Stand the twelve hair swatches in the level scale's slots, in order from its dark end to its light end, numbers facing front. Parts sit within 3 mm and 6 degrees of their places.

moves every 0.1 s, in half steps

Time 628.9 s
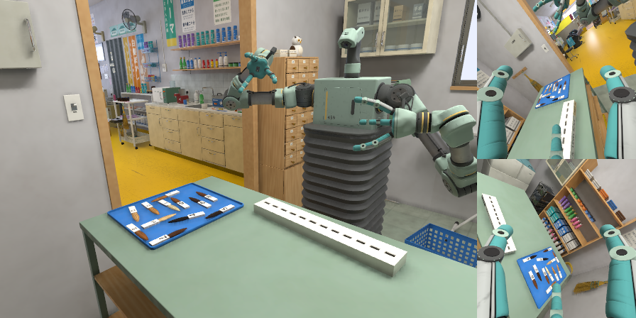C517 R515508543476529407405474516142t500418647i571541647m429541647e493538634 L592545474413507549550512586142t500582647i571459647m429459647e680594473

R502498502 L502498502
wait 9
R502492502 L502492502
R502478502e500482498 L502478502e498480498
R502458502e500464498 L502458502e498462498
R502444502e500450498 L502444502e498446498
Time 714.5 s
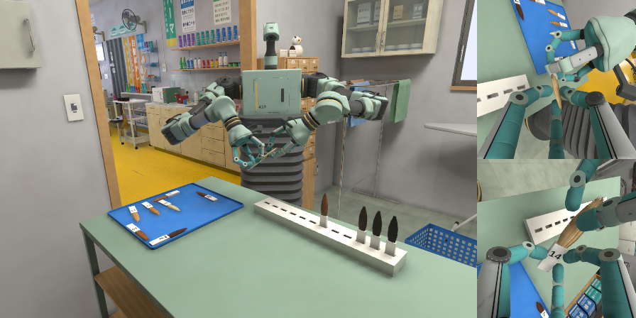C517 R511581489543580458488459410022t500477632i514511631m488510630e433560552 L526571493429567523443427538014t500513647i513492647m486492647e622539524

L480512500t500494499i495503499m506503499
Lt500500499i499501499m505503499
Lt500497498i497503498m503502498
Ri499495498m500496499 Lt500494497i493505496m506504496
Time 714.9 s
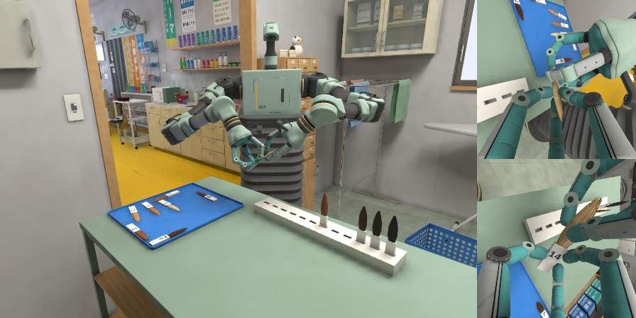C517 R511581489543580458488459410022t500477632i514511631m488510630e433561552 L523573492429567523443427538009t500512647i511493647m490493647e620540524

Lt500490496i490507495m509506495
hold
Rt500505498i499496498m500497499 Li491508495
Rt500502500i500499500m500499500
Rt500499500i501500500m499500500 Li492508495m507507495
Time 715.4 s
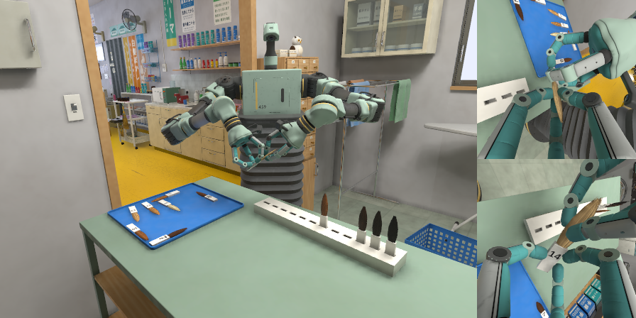C517 R511581489543580458488459410022t500476633i514511631m487510630e433561552 L523573492429567523443427538006t500510647i508493646m491493646e620540524

Rt500498499i502501500m498501500
Rt500497499i503502500m497502500
R497490506t500496500i504502500m496503500 L502496504i493509495
R487484511502502500500t500493500i509504501m490504501 L504494504498502498500
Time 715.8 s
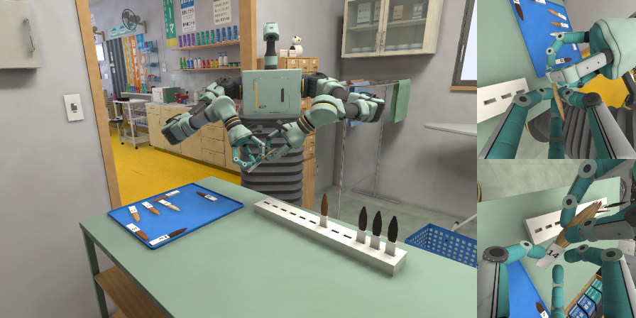C517 R511580489543579458488459410029t500473632i516513631m485512630e433560552 L523573492429567523443427538006t500511647i508493646m491494646e620540524

R464480519506504501500t500497500i509503501 L508490501488508495500
R440484523512510503500t500499500i507502501m492502501 L512490499475516492500
R408498528518516504500m496501501 L511492493459528485500
R384514528527522506500i502500501 L507494489446542479500
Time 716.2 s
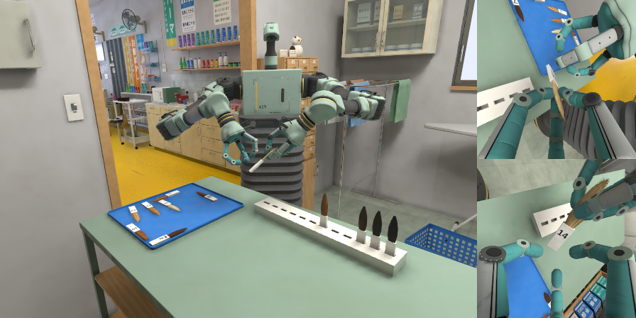C517 R502578493540582460484464408043t500470632i525515632m475515632e426555555 L525572492434572520444435551006t500511647i508494646m491494646e620537523

R366532528533528509500 L503498486435558469500i494509495m506507496
R356542524535532511500e446474551 L500504482428570462500
R354550525535534513500e454480548 L498508480430578456500
R353556523533536513500e462486545 L498510478434584452500
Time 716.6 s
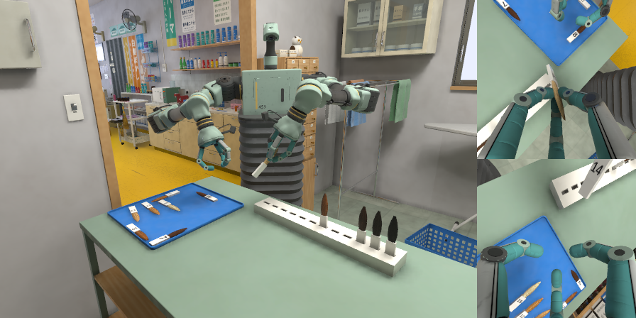C517 R478585497529591471469481407044t500470632i526515633m475515632e415550564 L526574488456589508462473589006t500511647i509494646m491494646e611530520

R355560522533536515500 L498512478443588449500
R357562520532536517500 L498516478449592444500
R359566520530536518500 L496520478459594441500t500490495m505507496
R363570518528536520500 L496522478466594437500
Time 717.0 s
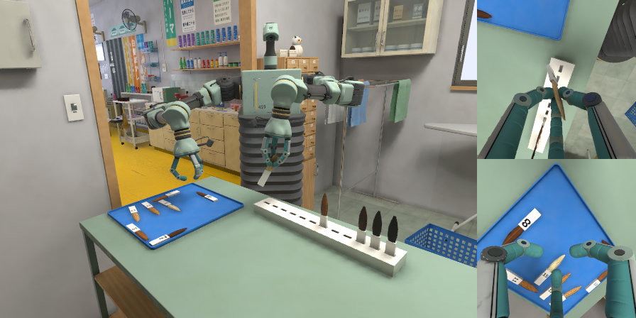C517 R452597501516597485450494413044t500470632i526515633m475515632e410548571 L526577483488599493512508599006t500511647i509494646m491494646e597524518

R369574517526536520500 L496528478476590436500
R381574516524532518500 L496534480482584435500
R405572514517526517500 L497544484491570445500i495509496m504506497
R431570510513520513500 L499550488496554454500
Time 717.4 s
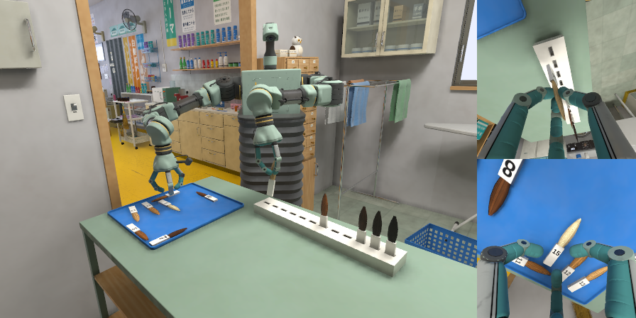C517 R430610503504600497434501424044t500470632i526515633m475515632e409549573 L526583479518596480562504578006t500511647i509494646m491494646e580525519

R462556507 L501548494498534472500
R484540503 L504538500499518486500
R496520504500502502500 L504522502
hold
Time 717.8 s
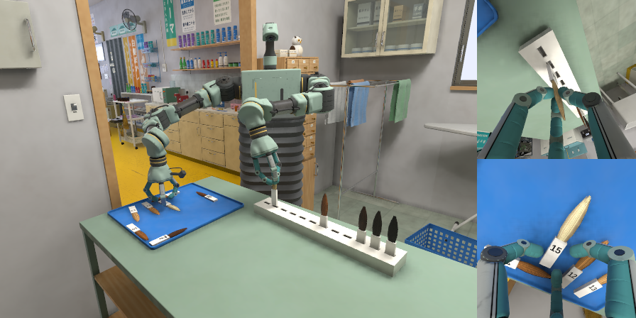C517 R425619504501600500431501428044t500470632i526515633m475515632e410552573 L526591477528593476573496568006t500511647i509494646m491494646e574530520

hold
hold
hold
hold
R504496500 L504496504t500489494m503507497
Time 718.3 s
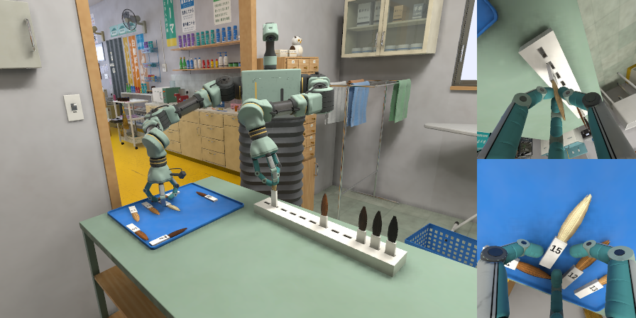C517 R425619504501600500430501428044t500470632i526515633m475515632e410552573 L526591477527593476573496568006t500511647i509494646m491494646e574530520

hold
hold
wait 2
L504496504
R502498502 L508498503502500502500
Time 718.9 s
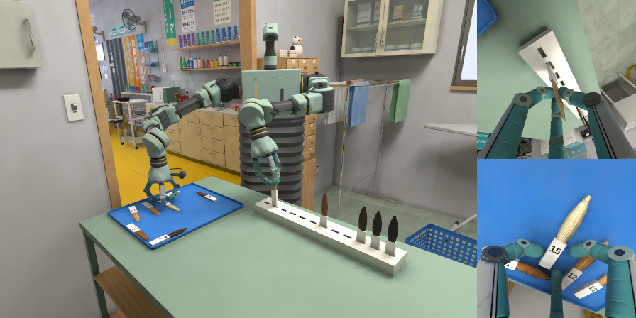C517 R425619504501600500430501428044t500470632i526515633m475515632e410552573 L526591478527593476573496568006t500511647i509494646m491495646e575530520

R502500502500498502500 L510500505
L508506503
R502502502 L504508504
R502502504 L502510504
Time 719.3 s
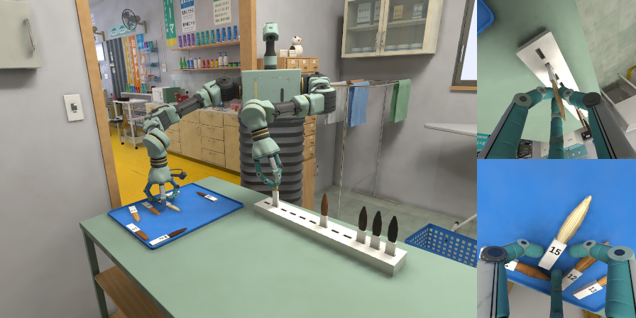C517 R425620504500600500431500428044t500470632i526515633m475515632e411552573 L527592478527594477573496568006t500511647i509494646m491495646e576531520

R502504504 L500510504
R502502502500500502500 L502512504
R502502502 L502512502
R502502502 L504512502
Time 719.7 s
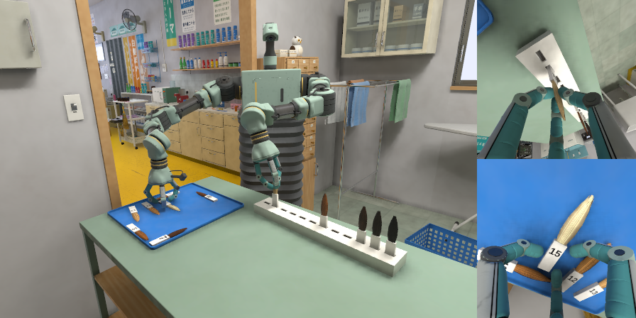C517 R425621504499600501431500428044t500470632i526515633m475515632e411553572 L527595478527594477573496568006t500511647i509494646m491495646e576532520

R502502502500500502500 L502512504
R502502502 L502510504
R502502502502500502500 L502510504
hold
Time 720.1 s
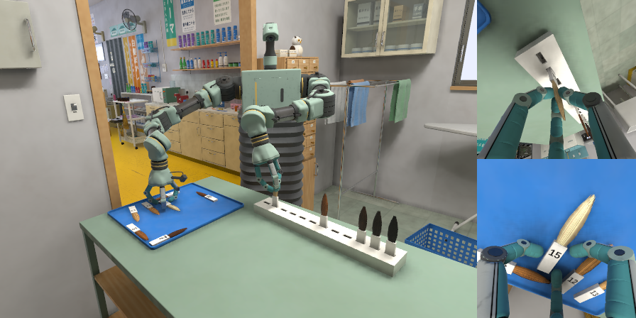C517 R425622504498600501431500428044t500470632i526515633m475515632e411553572 L527597478527594477573496568006t500511647i509494646m491495646e575534521

hold
hold
R502500504t500502500i496498500m503498500 Lt500491496i496506497m502505498
R502502504t500503500i496497500 L502498504500502500500t500497499i499502499m501502499
Rt500506500i496497500m504498500 Lt500501500i501500500m499500500
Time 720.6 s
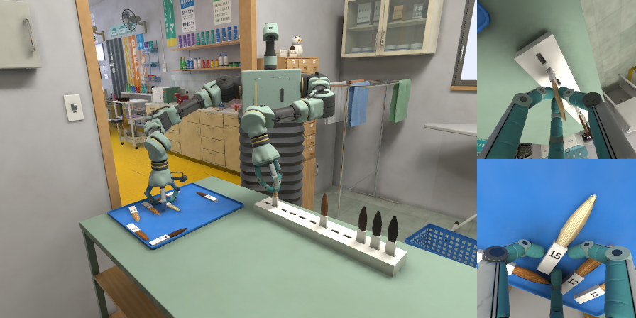C517 R425622504498600501431500428038t500472632i523513632m477513632e412554572 L527597478527594477574496568007t500512647i509493647m490494646e575534521

Ri496498500m504498500 Lt500502500i502499500m498499500
Rt500504500i496498500m504498500 L502498502t500503500i503499500m497499500
Rt500503501i496498501m504498501 L502494502t500504499i504498500m496498500
Rt500498501m504497501 L502482502500498500500t500512499i511495500m490494500
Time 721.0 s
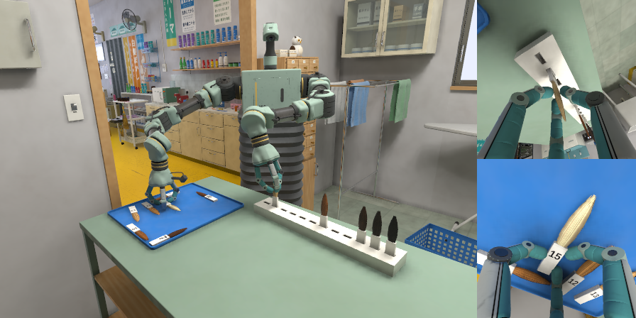C517 R425622504498600501431500428030t500476633i519512632m481512633e412554572 L527597478527594477574496567015t500516647i512492646m487493646e575534521

Rt500497500i501500501m504497500 L502468504500498502500i510495500
Rm505496500 L502450504501494506500t500507500e508478497
Rt500502499i499499499m501499499 L503438508499486512500e516474495
R502494502t500505498i496498498m502499498 L505432512500472524500e531468491
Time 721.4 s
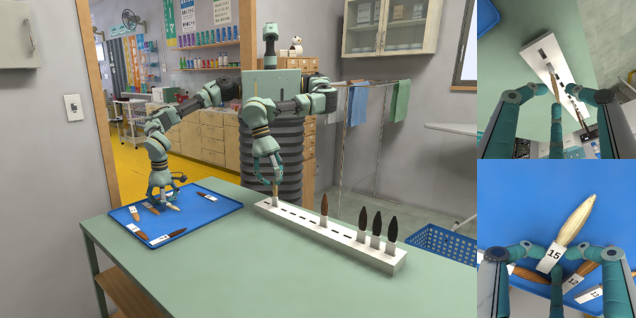C517 R425622504498600501431500428028t500474632i519511632m484510633e412554572 L527589479524595478570499571034t500525647i521487646m479488646e577530520

R504486502t500507498i493496497m503497497 L506434518501456534500i501500500e549466492
R510466501498498498500t500506498i493496497m505496497 L506440524504440548500e567470490
R522444500496494494500t500506498i494495497m505495497e494488501 L505448530507428556500
R552426494487484487500t500506498i497495498 L505458534515416561500
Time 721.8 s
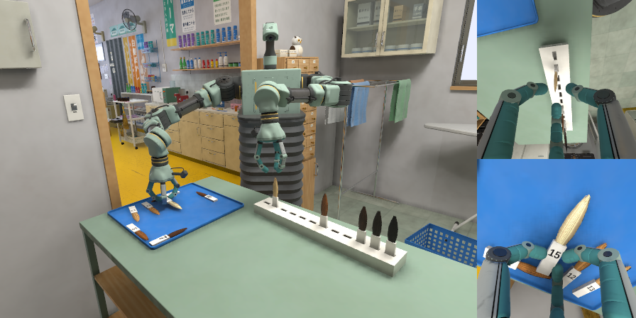C517 R427617504500600500432500426022t500476632i513510630m486510632e411552572 L526580482503599485539513591034t500525647i521487646m479488646e588525518

R585422489480472480500t500507497 L503468536524410564500
R613426482474464472500t500506497i500496499 L503474536534406563500
R629436481469458469500 L503480536541408561500
R639446478465456469500 L501486536549410556500
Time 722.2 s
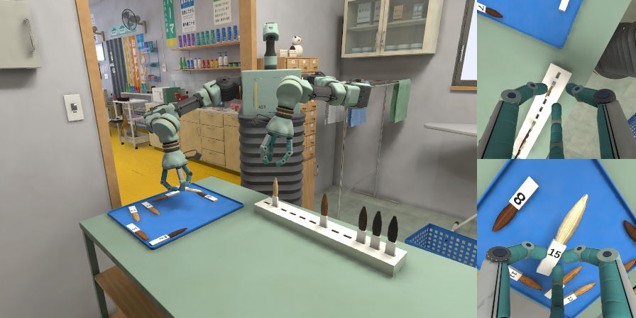C517 R446605500517598486449497414022t500476632i513510631m487510632e409551574 L526576489471596497482498598034t500525647i522487646m479488646e605527519

R643452478459456469500i500495499m502494497 L499492534555414554500
R643456478457458472500 L499496532558422547500
R643462480453458472500 L498498528558432541500
R645464480452460474500e537564489 L498500524555444533500
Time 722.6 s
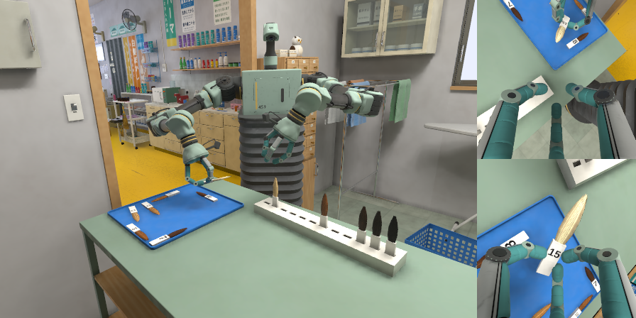C517 R471598495539587470471480406022t500476632i513509631m487510631e412556573 L524575494444583508447458574034t500525647i522487646m479488646e618534522

R641468478450462476500 L496502520549454528500
R629472481454466480500 L493506517542466522500
R609476483458472483500t500507496i501495499m501494498 L491508513534474517500
R581482489469480489500 L489508509523484512500
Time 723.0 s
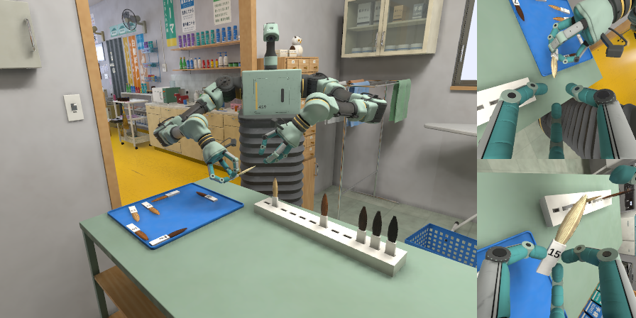C517 R493593491555572458486458410022t500476632i513509631m487510631e419567571 L522576497432572514442435549034t500525647i522487646m479488646e622541525

R556488493477488492500 L490506505
R530492497 L492504503504496504500
R512496501
hold
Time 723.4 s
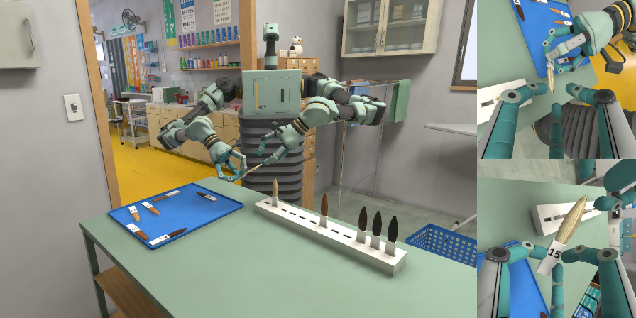C517 R498592490559567455488452413022t500476632i513509631m487510631e422571571 L521577497430570515442432545034t500525647i522487646m479488646e622543525

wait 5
R500500502
hold
hold
hold
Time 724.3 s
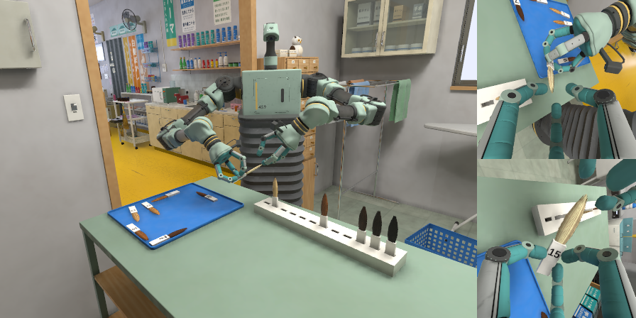C517 R498593490559567455488452413022t500476632i513509631m487510631e422571571 L521577497430570515442432545034t500525647i522487646m479488646e622543525

R502496504i502495500m500493498 L502510500503502508500t500495500i497502500m503502500
L500524496506504518500i496502500m504502500
L483538493506504522500t500495500i496502500m504502500
Rt500507497i496497496m505496496 L465542491506502520500t500495500i496502500m504502500
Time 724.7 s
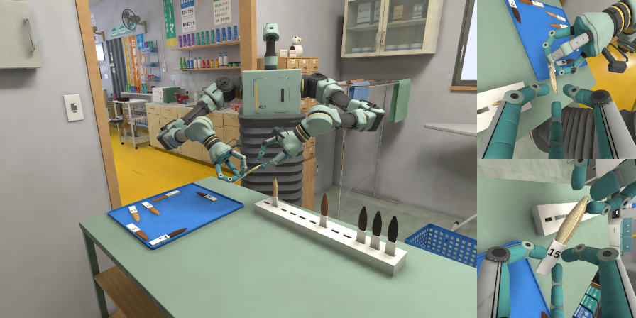C517 R498592491559567455488452413023t500475632i514509632m486509632e422571571 L519581496424563518449426544025t500520647i518489647m482490646e622549526

L449540490t500495500i496503500m504502500
L447534492501500506500t500495500i496503500m504502500
Ri498496498 L459520495t500495500i496503500m504503500
L478508500t500495500i496502500m504503500
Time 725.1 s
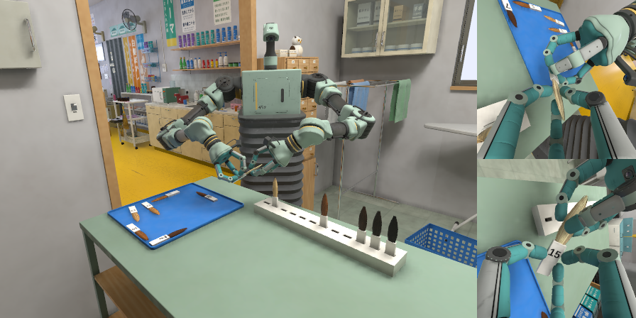C517 R498592490559567455488452413020t500476632i512510630m488510631e422571571 L511587494422560519452424543014t500514647i513493647m487492647e613555526

Lt500494500i495502500m504503500
Ri500496499m502495498 Lt500499500i495502500m504502500
Lt500498499i498501499m502501499
L502498502t500495497i495504497m505503497
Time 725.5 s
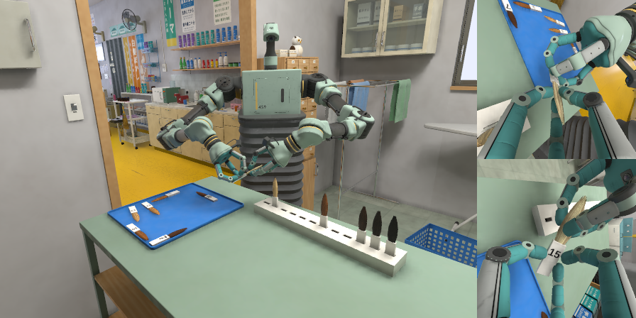C517 R498592491559567455488452413020t500476632i512510630m488510631e422571571 L511587494422560518452424543009t500512647i511493647m489493647e613555526

Lt500491495i492506494m509505494
Rt500505498i500497500m501496499 Lm508506495
Rt500502500i500499500m500499500
Rt500499500i501500500m499500500
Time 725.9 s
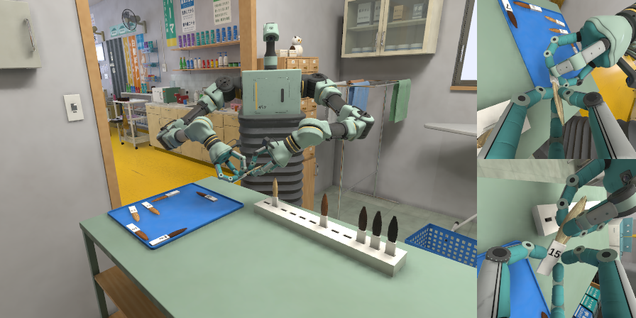C517 R498592490559567455488452413021t500475633i512510630m488510631e422571571 L510587494422560518452424543007t500511646i509493646m491494646e613555526

Rt500498500i502501500m498501500 Li493506496
Rt500497499i503502500m497502500
R495492506t500496500i504503500m496502500 L504496504
R485486511t500493500i510505501m490505501 L506494503498502498500
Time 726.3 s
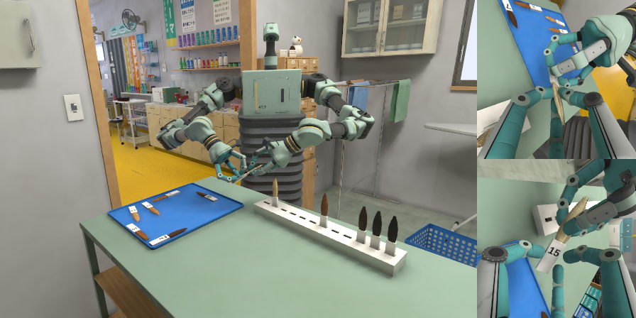C517 R498592491559567455488452413029t500471633i515512630m484512631e422571571 L511587494422560518452424543007t500511646i510493646m491494646e613555526

R463480517506504501500t500496500i510504502m490504501 L512488503488506495500
R440480521514508505500t500499500i509502502m492502501 L516484501475514490500i494507495m506506496
R408488522527516508500t500502500m495501501 L518480498458526480500
R385500520535524511500 L518480496443538471500
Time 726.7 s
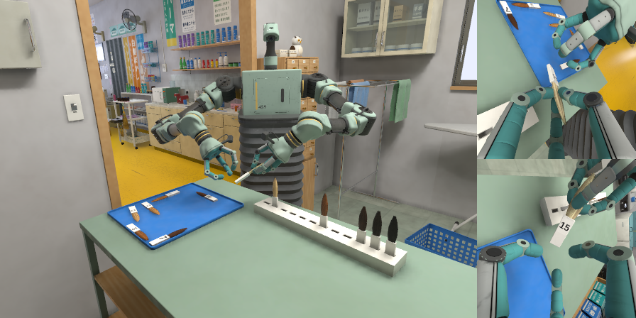C517 R486590494554573458484460410043t500469633i525515632m475515632e416565574 L513585493429568515452436560007t500511646i510494645m491494645e614551525

R365510518541532513500e460442520 L515480493430552462500
R357518516543536514500m499500500e467448515 L513482491426562456500
R353526515546538518500 L511482489427572450500
R353530513546540520500 L511484489433578446500
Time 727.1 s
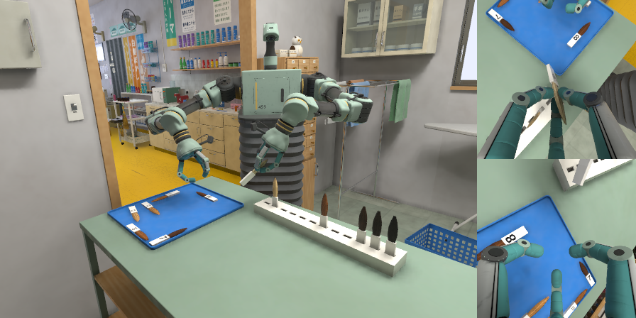C517 R461594497539587469467482407043t500470633i525515632m474515633e409555578 L516583491453588504470481594007t500511646i510494645m491494645e608539521

R354534510542542522500 L511488487441582441500
R354538509540544523500 L509490487449584438500e411446490
R358542508538546525500 L509494487456586435500i495507496m505506496
R358546508536546527500 L507496489466588431500
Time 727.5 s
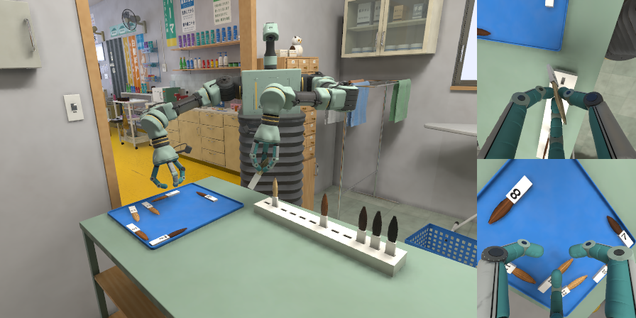C517 R435602498521596484444498417044t500470633i525515632m474515633e407549577 L518583488487599490520513597007t500511646i510494645m491494645e594529518

R366550507532544527500 L507504489476586430500
R378552506528540528500 L507510489484582429500
R400556507520534524500 L507522489491570439500
R426558506516526519500 L505534494496556450500
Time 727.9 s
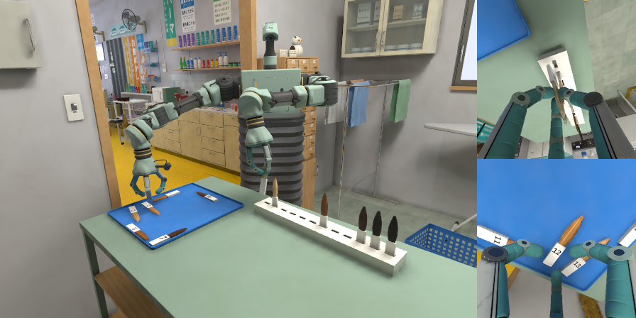C517 R413612499504600497427501432044t500470633i525515632m474515633e409548572 L520585485520596479566503575007t500512646i510494645m491495645e577524520

R456552506509516513500 L506538497499534468500
R480538504 L504536502498518482500t500491496i495507497m504506497
R496520502 L504522504
hold
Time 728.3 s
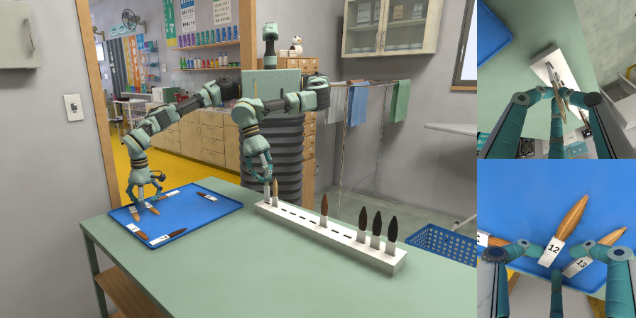C517 R409619500500600500423500436044t500470633i525515632m474515633e412551570 L520591485528593476574495567007t500512647i510494646m491495645e571528521

hold
R502496502
hold
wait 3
Lm503506497
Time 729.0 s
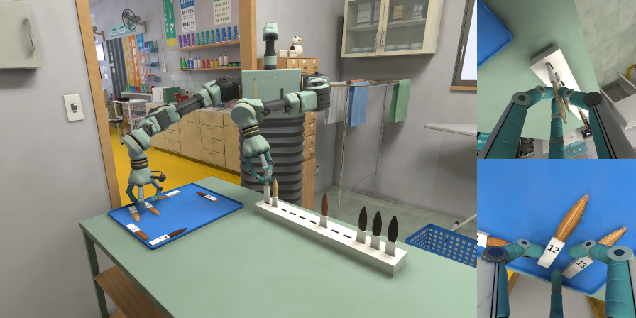C517 R409619499500600500423500436044t500470633i525515632m474515633e412551570 L520591485528593476574496567007t500512647i510494646m491495645e571528521

hold
hold
R502498504 L504498502502502502500
R503500506 L504500502504502504500
R504502506 L504504502
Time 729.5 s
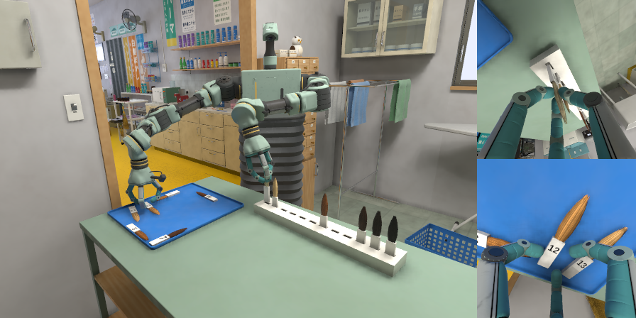C517 R409619500500600500423500436044t500470633i525515632m474515633e412551570 L520591485527593476574496567007t500512647i510495646m490495645e572528521

R504502506 L502508504
R504502506 L502510504
R503502506 L502510504
R502502504 L502510504
